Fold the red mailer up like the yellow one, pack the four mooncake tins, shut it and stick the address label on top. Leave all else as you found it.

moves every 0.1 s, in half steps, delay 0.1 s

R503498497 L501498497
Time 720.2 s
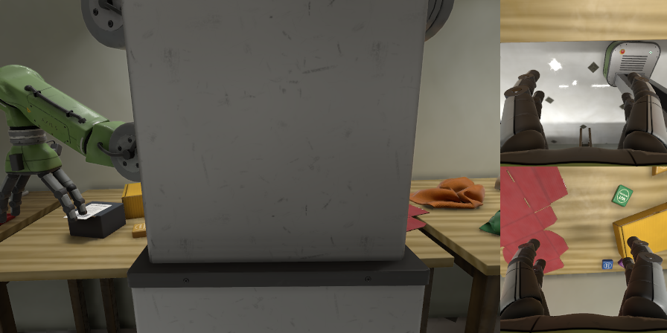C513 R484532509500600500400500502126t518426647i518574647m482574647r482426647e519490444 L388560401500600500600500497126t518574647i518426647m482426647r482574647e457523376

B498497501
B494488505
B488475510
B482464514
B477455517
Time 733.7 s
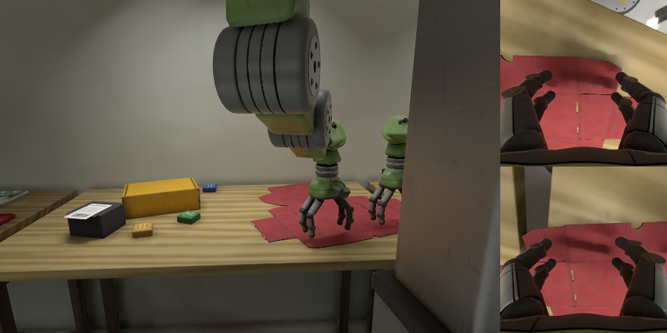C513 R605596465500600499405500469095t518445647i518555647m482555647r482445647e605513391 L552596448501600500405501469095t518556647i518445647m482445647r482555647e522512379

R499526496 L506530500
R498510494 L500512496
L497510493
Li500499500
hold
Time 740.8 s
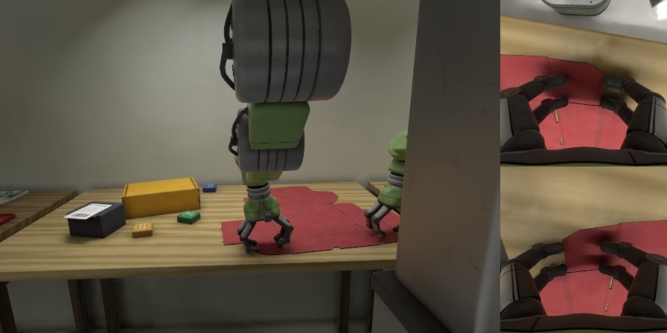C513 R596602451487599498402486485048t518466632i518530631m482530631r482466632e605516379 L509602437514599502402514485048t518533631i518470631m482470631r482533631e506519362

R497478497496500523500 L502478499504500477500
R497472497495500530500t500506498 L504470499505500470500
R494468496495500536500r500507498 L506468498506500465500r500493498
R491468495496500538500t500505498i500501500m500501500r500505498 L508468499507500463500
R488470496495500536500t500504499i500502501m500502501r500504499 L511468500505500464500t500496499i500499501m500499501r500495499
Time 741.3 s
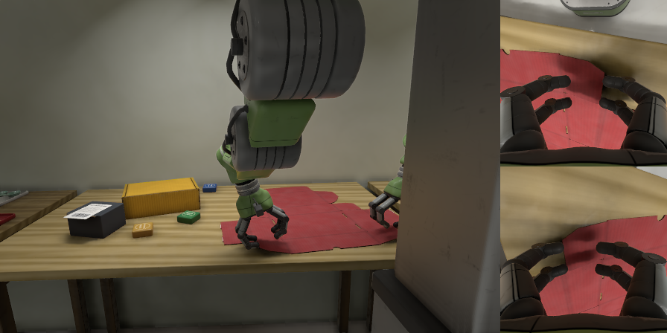C513 R596595451463593494408463486042t518467631i518524629m482524629r482468631e609514382 L509595437537593506408537486042t518533631i518475629m482475629r482532630e503517361

R483472496494500535500t500503500i500503501m500503501r500503500 L515470500506500465500t500497499i500498501m500498501r500497500
R481474497494500533500r500501501 L518474502505500468500t500498500i500497501m500497501
R479476496495500530500t500502501i500502501m500502501 L520474503505500468500r500499501
R474478493494500528500t500502500i500502500m500502500r500502500 L524476501503500471500t500498501i500498501m500498501r500498501
R469482493495500526500t500502500i500501500m500501500r500502500 L527482502503500475500i500498501
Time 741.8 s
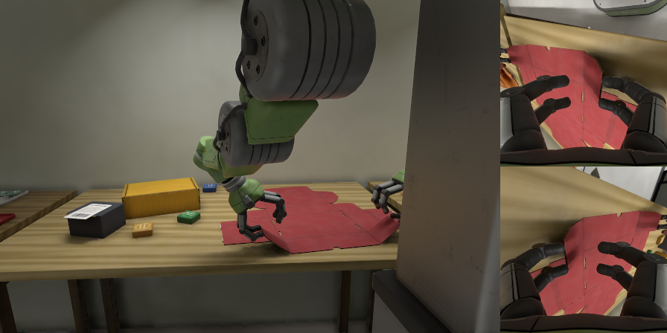C513 R592586450439579491422438488043t518468630i518527630m482527630r482469629e613511386 L513586438562578510423563488042t518531629i518473630m482473630r482530629e500516363

R469496493t500502501r500502501 L529494502m500498500
R469506493500500504500i500501500r500500502 L530506501500502496500r500502502
R465512493500500496500m500501500r500498503 L533512502500502504500
R460518492499500492500 L538518502497500510500
R456520492499500487500 L543520505496500512500
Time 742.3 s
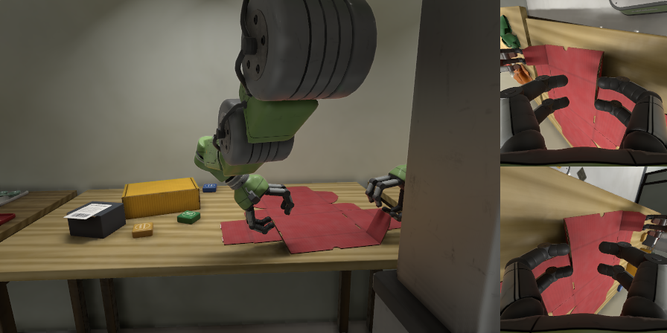C513 R586583449436576491425435488036t518476626i518529630m482528630r482478625e611511384 L519583439564576511425565489037t518524626i518471630m482471630r482523625e502515362

R456524492500500485500t500495504r500492506 L545524504495500515500
R461510498504500483500t500498501i500502501m500502501r500494503 L540510510498500518500t500503501i500498500m500499500r500504502
R462508491503500481500 L538508502497500520500
R465510488503500481500t500499500r500498500 L534508499497500520500
R470514490503500481500 L530514501498500518500
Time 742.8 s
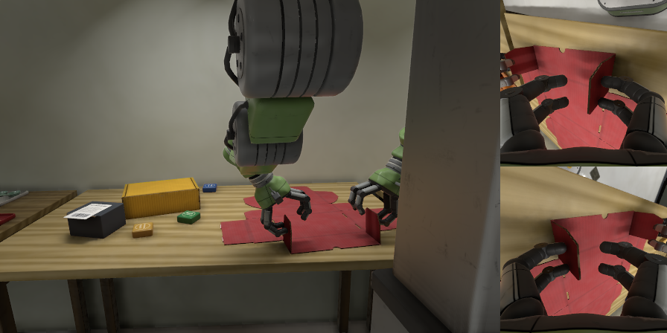C513 R575588448451587492414450487045t518470631i518530631m482530631r482469631e605512378 L530588441549587507414549487045t518531630i518470630m482470630r482531631e506516361

R474520493503500481500r500501499 L527520502498500516500
R477524496504500483500 L523524504498500516500t500500501r500499500
R482526498503500486500 L519526503499500513500
R488524498503500490500 L513524501500500511500
R492522497501502493500r500500501 L508522499499500507500
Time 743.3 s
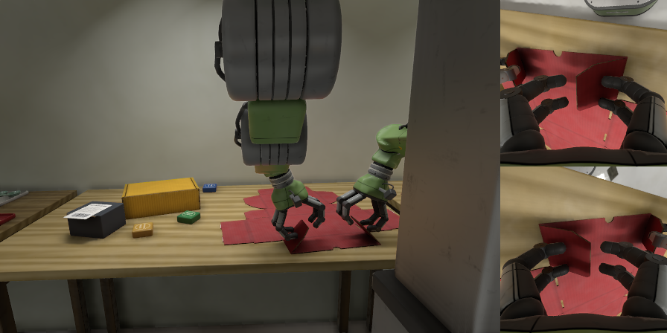C513 R570595447464593494408464486045t518469630i518530631m482531631r482470630e602514377 L535595442536593506408537486045t518531631i518469630m482470630r482530630e508517363

R496522495500502496500 L503522497500500504500t500500499
R499522496500500496500 L501520497500500504500
R499520498r500499501 L501520497500500504500
R499514498501500497500 L502516499r500501501
R501510497r500498501 L499510498t500500501r500502501
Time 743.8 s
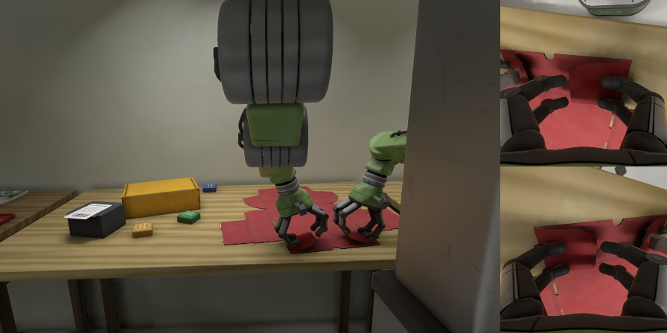C513 R569600447468595495406468486044t518470630i518530631m482531631r482471630e602515378 L536600441532594505407533486045t518530629i518469630m482470630r482529630e509518365

R499508498
R501504497 L497504499t500501502r500503502
R510484498499500498500t500499502r500496502 L490484497499500503500
R522462502500500496500 L479460496499498507500t500502502r500504502
R536440505501500493500r500497501 L463440493499500509500
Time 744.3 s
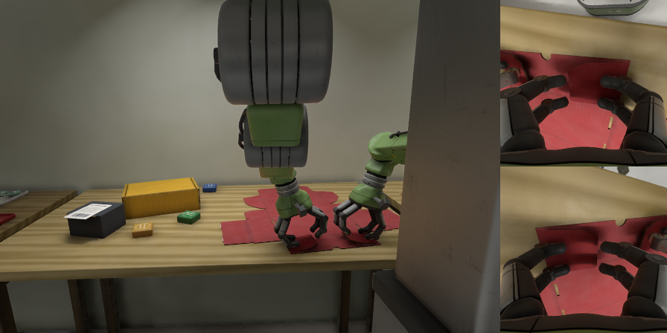C513 R572596447471595496406470486045t518469631i518531631m482531631r482469631e602514377 L533596441530595505406530485045t519530631i518469630m482470630r482531631e509517363

R552430505501500491500r500500499 L447432487499500509500t500500499m500500501r500501500
R569436507502500488500t500500499r500501499 L431436484498500512500t500500499r500499499
R575448509501500487500 L426448486496500512500
R548470507r500501500 L450470494
R517490504 L482490498499500503500
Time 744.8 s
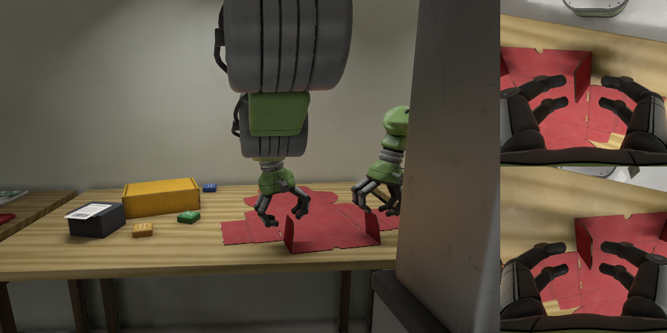C513 R587582449479598497403479486045t518469630i518531631m482531631r482469631e604509375 L518582438522598504404522485046t518531631i518469630m482470631r482531631e507512360

hold
hold
hold
hold
L499500498 B501500500
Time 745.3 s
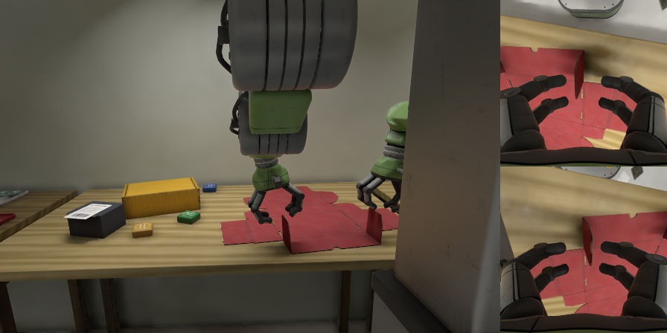C513 R588582450479598497403479486045t518469630i518531631m482531631r482469631e604509375 L517582438521598503403521485046t518531630i518469630m482470631r482531631e507512360

B508497502
B520493505
B532489509
B540487510
B541487510
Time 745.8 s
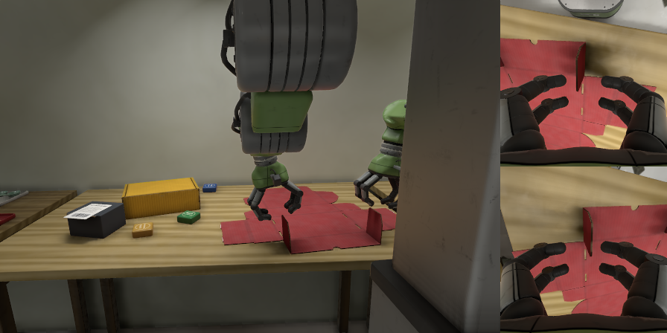C513 R587581459479598497404479484045t518469630i518531631m482531631r482469631e606509389 L517581447521598504404522483046t518531630i518469630m482470631r482531631e509512371

B535489509
B522493506
B508498503
R499488481504500499500
R497490486
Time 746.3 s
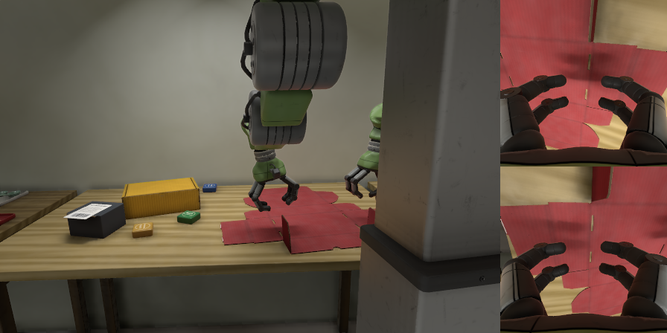C513 R587582474480598496404479481045t518469630i518531631m482531631r482469631e607509400 L517582460521598504404521481046t518531630i518469630m482470631r482531631e510512380

L499498498
hold
hold
hold
hold
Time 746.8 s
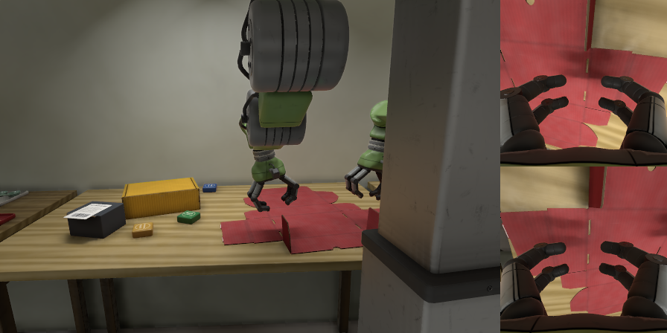C513 R587582474480598496404479481045t518469630i518531631m482531631r482469631e607509401 L517582460521598504404521481046t518531630i518469630m482470631r482531631e510512381

hold
hold
R502514532501500497500 L480514532501502502500
R506532569500502496500 L463532569500502504500
R506540586500504496500 L454538585498502505500
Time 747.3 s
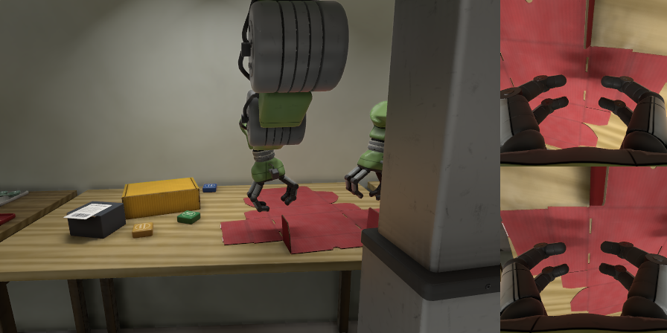C513 R587584478481598497404481481045t518469630i518531631m482531631r482469631e606510408 L514584464520598504404521482046t518531630i518469630m482470631r482531631e509513389

R505538584 L455538582500502504500
R508536579502502495500 L454536579500502506500
R508532574504502494500 L456534573500502506500
R507532572504502494500 L456532573502502506500
R506532569502504495500 L456532569502504506500
